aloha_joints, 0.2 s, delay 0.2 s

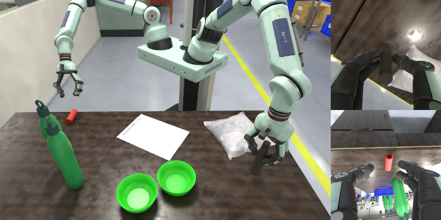R joints 41 55 39 96 -43 27 -131, 704 -219 103, 35 48 -80, -70 71 12, 58, tips 0 -41 177, 15 39 178, -15 39 178. L joints 46 35 -11 79 -23 58 24, 424 741 141, 0 0 -100, 0 -100 0, 25, tips 0 27 176, 15 -20 177, -15 -21 178. Torso joints 487. Camera 1015 851 715, -56 -57 -60, -71 71 -1
[0.798, 0.610, -0.192, 1.387, -0.393, 1.014, 0.425, 0.17, 0.000, 0.027, 0.176, 0.015, -0.020, 0.177, -0.015, -0.021, 0.178, 0.708, 0.959, 0.673, 1.667, -0.758, 0.476, -2.293, 0.38, 0.000, -0.041, 0.177, 0.015, 0.039, 0.178, -0.015, 0.039, 0.178, 0.487]

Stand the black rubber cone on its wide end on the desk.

[0.763, 0.532, -0.209, 1.360, -0.435, 1.148, 0.384, 0.06, 0.000, 0.019, 0.174, 0.015, -0.014, 0.176, -0.015, -0.014, 0.176, 0.708, 0.959, 0.673, 1.667, -0.758, 0.476, -2.293, 0.38, 0.000, -0.041, 0.176, 0.015, 0.039, 0.178, -0.015, 0.040, 0.178, 0.487]
